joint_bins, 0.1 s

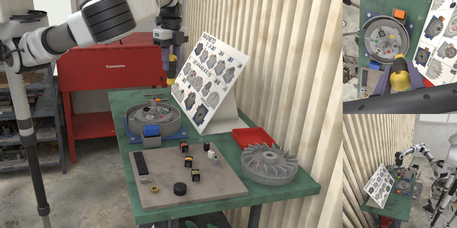R joints 42 110 -79 115 -68 92 -56, 642 134 211, 2 -2 -100, 75 66 0, 31. Torso joints 663. Base. Camera 636 -888 519, 1 90 -43, 100 0 2

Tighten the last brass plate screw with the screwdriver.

127 130 127 127 129 128 171 53 128 128 128 128
